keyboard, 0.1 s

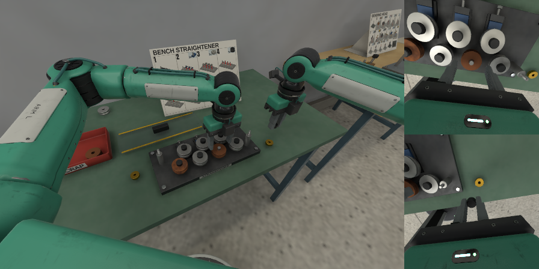R 255 392 425, 0 100 1, 90 0 43, 20. L 62 434 377, 0 100 -1, 90 0 43, 62. Camera 526, 0 72 69, 100 0 0

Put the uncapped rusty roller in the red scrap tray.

R> x12 L> f7
